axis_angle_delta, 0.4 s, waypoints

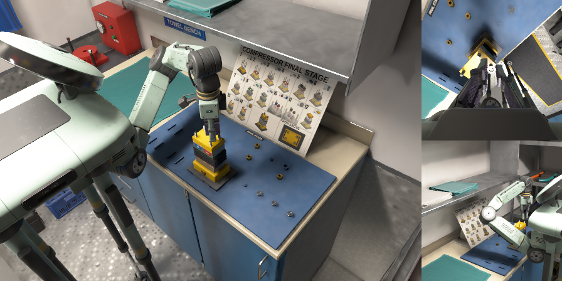R 428 -224 240, 0 0 -100, -71 -71 0, 16. Base. Camera -47 -758 912, 47 54 -70, 70 -71 -9

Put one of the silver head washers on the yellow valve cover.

position: -0.4 0.4 -0.8; rotation: -0.83 -0.08 -0.56 0.1; gripper: 0.9
base: 0.0 0.0 0.0
